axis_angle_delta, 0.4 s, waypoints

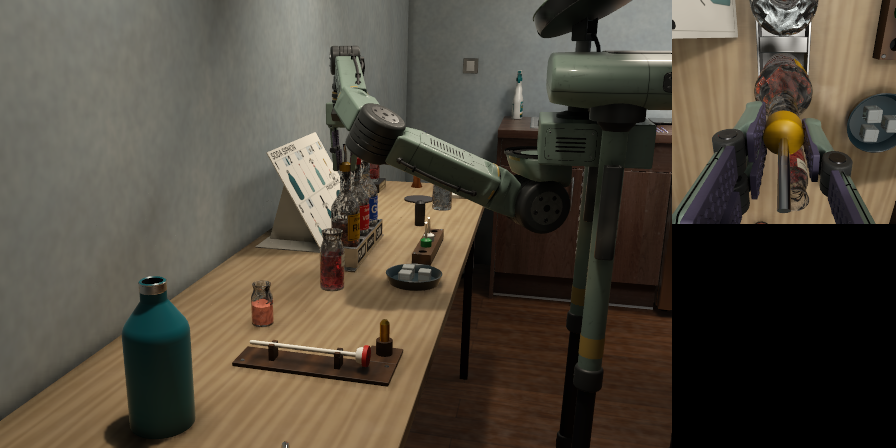R 675 -191 259, 0 0 -100, -100 2 0, 27. Base. Camera 256 1450 558, 25 -93 -26, -97 -26 0

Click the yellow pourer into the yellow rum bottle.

position: 0.0 0.0 0.2; rotation: 0.67 -0.74 -0.02 0.5; gripper: 4.1
base: 0.0 0.0 0.0
